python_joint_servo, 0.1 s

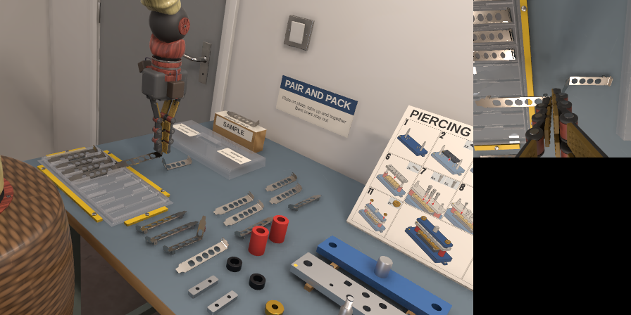R joints -12 4 38 104 -1 33 102, 487 92 85, 1 -1 -100, 100 2 1, 0. Torso joints 243. Base. Camera -69 -593 485, 70 57 -42, 68 -72 16
arm.servo_j([-0.203, 0.069, 0.669, 1.818, -0.018, 0.575, 1.773])
arm.gripper.move(0.000)
torso.move(0.243)
base.move(0.000, 0.000, 0.000)

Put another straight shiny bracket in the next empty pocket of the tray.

arm.servo_j([-0.283, 0.014, 0.706, 1.904, -0.008, 0.517, 1.848])
